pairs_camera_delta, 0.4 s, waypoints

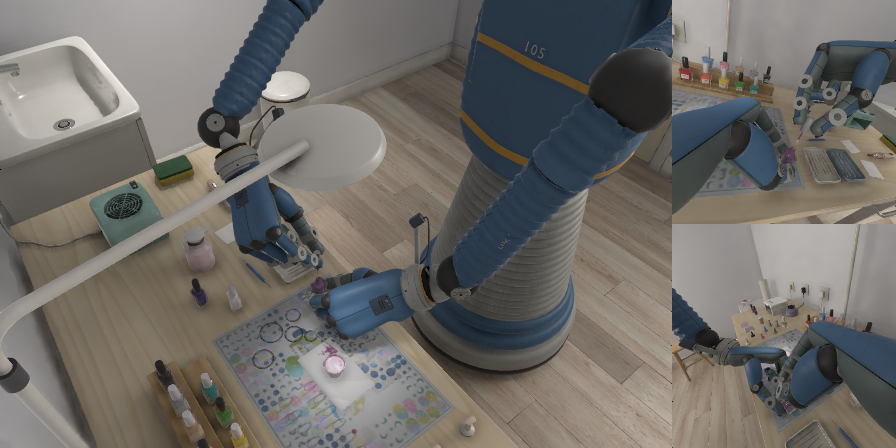R -46 61 1052, 65 58 50, -10 72 -69, 0, tips 27 57 198, 30 91 200, 11 72 101, -18 68 90. L -31 145 1123, -49 2 87, 77 -47 44, 13, tips 27 -46 198, 29 -99 200, 11 -72 101, -19 -69 90. Camera 932, -1 -70 -72

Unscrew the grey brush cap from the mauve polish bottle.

R: position x=+0 y=-13 z=-13 rotation rx=-0.2 ry=-0.6 rz=-0.1 grip=+1 thumb thumb_x=+1 thumb_y=+11 thumb_z=-3 index index_x=+2 index_y=-12 index_z=-4 middle middle_x=+0 middle_y=+0 middle_z=+0 ring ring_x=+0 ring_y=+0 ring_z=+0 | L: position x=+0 y=+0 z=+0 grip=+15 thumb thumb_x=+0 thumb_y=+10 thumb_z=+0 index index_x=-1 index_y=-12 index_z=-1 middle middle_x=+0 middle_y=+1 middle_z=+8 ring ring_x=+0 ring_y=+2 ring_z=+8
